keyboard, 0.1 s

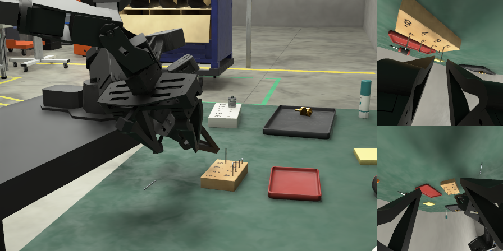R -22 227 745, 39 85 35, -84 17 51, 66. L 39 282 916, 82 55 17, -21 1 98, 20. Camera 1162, 0 26 97, 100 1 0

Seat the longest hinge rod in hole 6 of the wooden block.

L> a6 r3 s3 k4 q3 j4 z9
